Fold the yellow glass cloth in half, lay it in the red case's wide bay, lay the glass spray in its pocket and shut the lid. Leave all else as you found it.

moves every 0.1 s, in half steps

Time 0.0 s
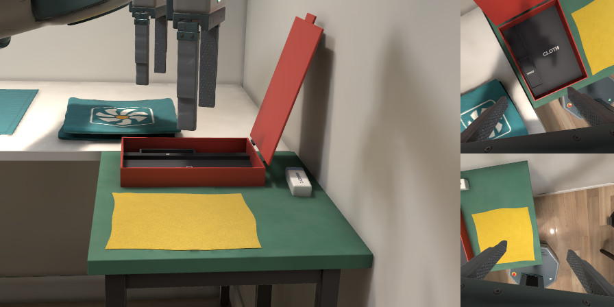C516 R493556483500600500485500401128e469501403 L463566598500600500485500401128e393485645

R497498499 L497498499
B500503505
B498512517
B496524532
B495535547
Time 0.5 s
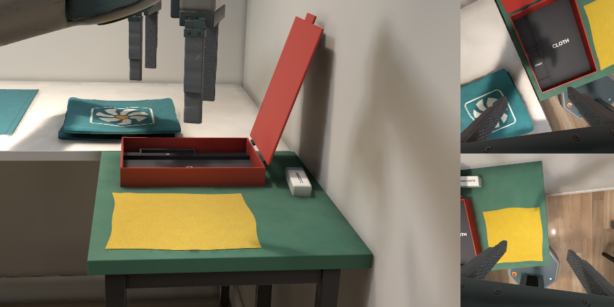C516 R493556498500600501492501400128e473501414 L456565611500600501492501400128e385486651

B493543558
B492548565
B491549568
B492547566
R498498492 B492543560
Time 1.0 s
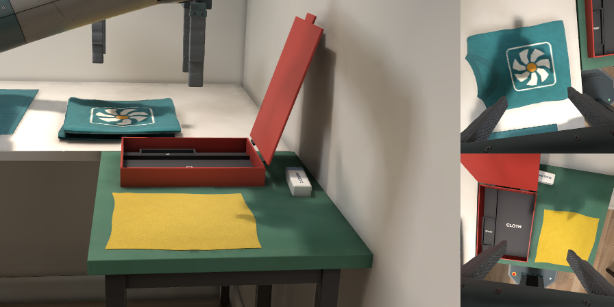C516 R485556558500600499517499401128e487501468 L421566658500600499517499401128e344486678

B494536550
B496526536
B498514521
hold
hold
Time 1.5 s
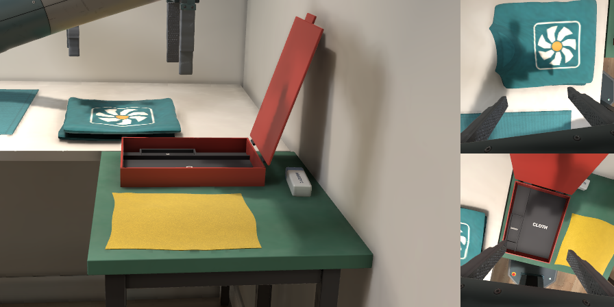C516 R479556578500600499526499403128e489501494 L405566672500600500526500403128e323485687

hold
hold
hold
hold
hold
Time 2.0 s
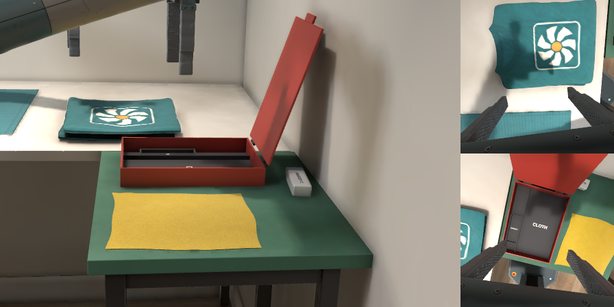C516 R479556579500600499526500403128e489501495 L405566672500600500526500403128e323486686

hold
hold
hold
hold
R500500496500500500460 L502500495495502496460
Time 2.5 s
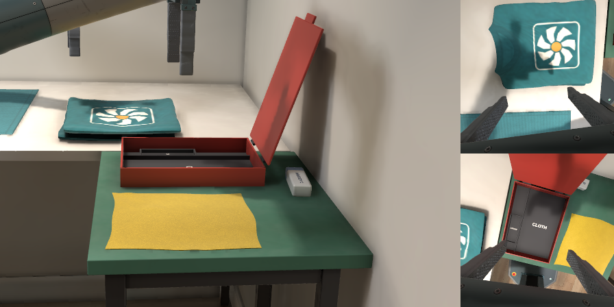C516 R479556578500600500526500403128e489501495 L406566672500600500526500403128e323486686

R502504490500500500460 L508502489491504491460
R505510484500502500460 L513506482483506484460
R508514477500502500460 L518508474475510479460
R511518474500502500469 L523512467471512475461
R513520470 L529512462467514472500
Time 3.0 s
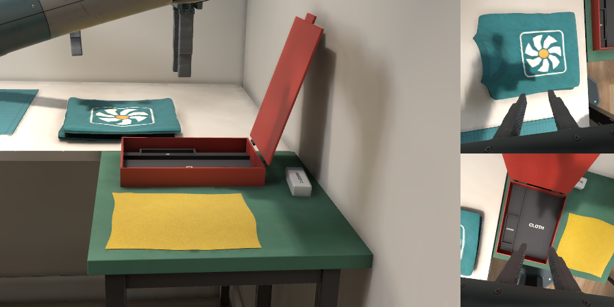C516 R481559575500600500525500403046e490503492 L409568667512598484519482404046e317495689

R514522467500502500500 L534514453465516473500
R515524465 L535512447463518474500
R516528462500502500500 L537514437463520474500
R519532458500504500500 L539514429462522475500
R519534456 L542516414464522479500
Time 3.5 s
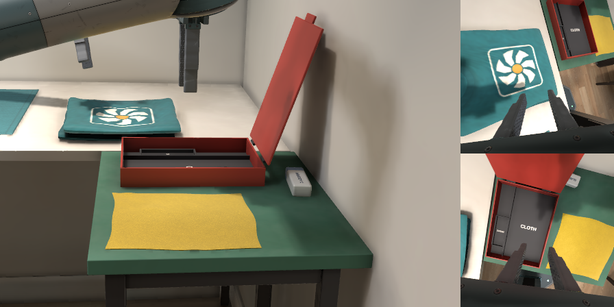C516 R484565567500600500523500403046e491507484 L417571655525586456500455411046e315508693

R523536449502504499500 L546518400465524480500
R524540447 L550520385467526486500
R526542443500504500500 L551520375471526488500
R525540446 L550522369477526494500
R525534446500504500500e500520453 L548522365483524498500
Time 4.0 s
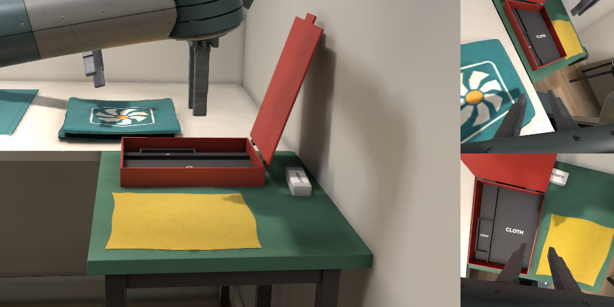C516 R490573557500600500521500402046e493513473 L428576631522573435480438424046e330527701

R523528449500504500500 L548522365489520501500
R523518449 L545520365496518505500
R521516450500504500500 L545518365501514506500e687638489
R520516453 L543516364505512509500
R521522455500504500500 L543512364509510509500
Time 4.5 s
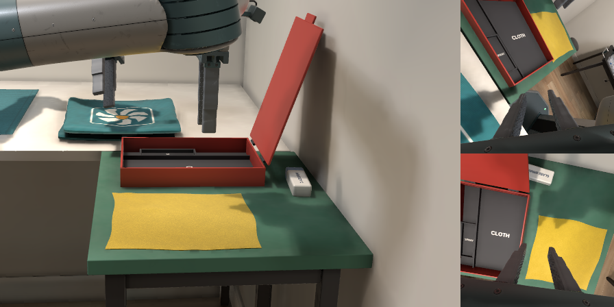C516 R495578547500600500519500402046e492516463 L437581603510572431475435428046e365558703

R519528456 L541508365512508510500
R519534456 L539504366516504512500
R518538457500502500500 L539502366518502513500
R519538458499504498500 L537502367522498511500
R517538459 L537502367526496511500
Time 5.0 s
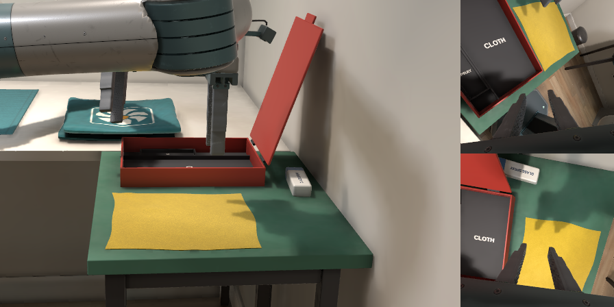C516 R499586538500600500516500401046e491521455 L446582576502581441478443421046e409566686

R518536461 L536504367528492510500
R518536461502502499500 L534506368530490509500
R516536462 L532514369532488508500
R516534462500504500500 L531524372534486509500
R515532465 L531536377536484508500
